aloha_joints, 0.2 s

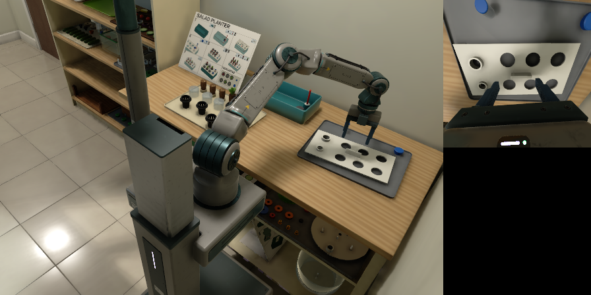R joints -9 63 -59 73 46 76 118, 622 -227 94, -13 -4 -99, 24 -97 1, 78. Torso joints 516. Base. Camera -504 -473 906, 59 47 -66, 65 -76 4
[-0.161, 1.107, -1.035, 1.266, 0.811, 1.320, 2.056, 0.71, 0.516, 0.000, 0.000, 0.000]

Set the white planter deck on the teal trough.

[-0.135, 1.116, -1.037, 1.271, 0.823, 1.324, 2.095, 0.71, 0.516, 0.000, 0.000, 0.000]
